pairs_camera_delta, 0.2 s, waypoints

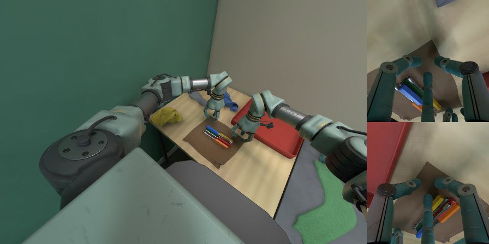R 306 75 654, 0 64 77, -68 56 -46, 27, tips 0 -21 147, 19 11 147, -19 11 147. L 175 -34 744, 0 64 77, 69 -56 46, 27, tips 0 22 147, 18 -11 147, -19 -11 147. Base. Camera 589, 0 -64 -77

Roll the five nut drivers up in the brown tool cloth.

R: position x=+0 y=+1 z=+1 rotation rx=+0.1 ry=+0.1 rz=+0.0 grip=+1 thumb thumb_x=+0 thumb_y=+0 thumb_z=+1 index index_x=+0 index_y=+0 index_z=+0 middle middle_x=+0 middle_y=+0 middle_z=+0 | L: position x=+0 y=+0 z=+0 rotation rx=+0.2 ry=+0.0 rz=-0.2 grip=+1 thumb thumb_x=+0 thumb_y=+0 thumb_z=+0 index index_x=+0 index_y=+0 index_z=+0 middle middle_x=+0 middle_y=+0 middle_z=+0 | base forward=+0 left=+0 turn_left=+0.0
